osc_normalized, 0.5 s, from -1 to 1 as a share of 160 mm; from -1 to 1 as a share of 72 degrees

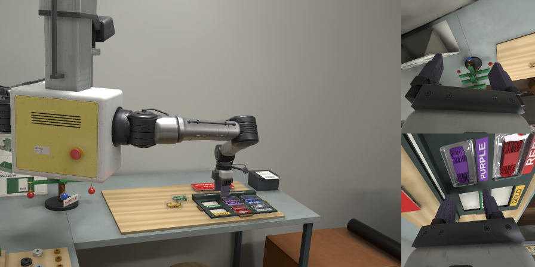R 519 -470 835, 0 -1 -100, -87 -50 0, 55. L 585 272 1085, 0 0 -100, 0 -100 0, 94. Base. Camera -1318 -595 1493, 97 12 -22, 14 -99 7

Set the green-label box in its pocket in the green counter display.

[-0.008, 0.753, -0.026, 0.001, 0.003, -0.008, -0.17, 0.000, 0.000, 0.000, 0.000, 0.000, 0.000, -1.00, 0.000, 0.000, 0.000]
